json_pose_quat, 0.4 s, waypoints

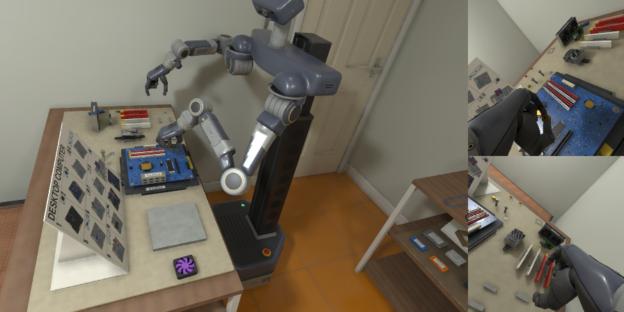R 430 -351 181, 0 0 -100, 100 0 0, 40, tips 15 9 124, 15 84 125, 6 44 74, -10 40 66, -21 39 59. L 432 5 103, 2 0 -100, -95 31 -2, 4, tips 18 -33 106, 18 -59 108, 6 -45 63, -10 -42 56, -22 -41 51. Base. Camera 598 972 797, -35 -73 -58, -93 34 14
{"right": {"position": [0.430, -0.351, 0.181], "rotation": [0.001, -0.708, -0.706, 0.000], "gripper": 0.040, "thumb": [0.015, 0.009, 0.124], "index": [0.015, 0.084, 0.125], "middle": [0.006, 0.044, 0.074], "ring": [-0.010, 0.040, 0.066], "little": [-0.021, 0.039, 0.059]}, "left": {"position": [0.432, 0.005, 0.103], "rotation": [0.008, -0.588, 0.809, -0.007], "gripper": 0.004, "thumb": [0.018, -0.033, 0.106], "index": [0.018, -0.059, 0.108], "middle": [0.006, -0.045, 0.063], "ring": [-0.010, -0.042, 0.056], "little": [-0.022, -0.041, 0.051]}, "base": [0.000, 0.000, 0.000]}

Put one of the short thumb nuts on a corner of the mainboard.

{"right": {"thumb": [0.016, 0.009, 0.124], "index": [0.016, 0.085, 0.125]}, "left": {"position": [0.378, -0.085, 0.095], "rotation": [0.009, -0.520, 0.854, -0.010], "gripper": 0.000, "thumb": [0.018, -0.038, 0.104], "index": [0.019, -0.052, 0.105], "middle": [0.006, -0.045, 0.062], "ring": [-0.011, -0.043, 0.056], "little": [-0.021, -0.041, 0.051]}}
